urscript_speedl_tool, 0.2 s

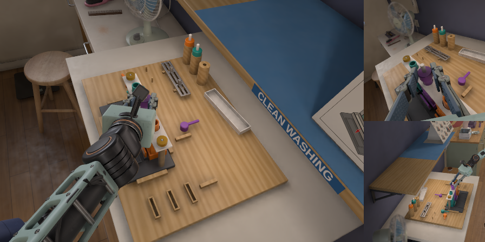R -57 495 461, 9 43 90, 100 0 -10, 32. Base. Camera 671, 6 78 62, 100 -8 0

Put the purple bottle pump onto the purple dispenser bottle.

speedl(in_tool([-0.020, 0.001, 0.010, 0.00, 0.00, 0.00]), a=5)
rq_move(210)
set_base([0.000, 0.000, 0.00])
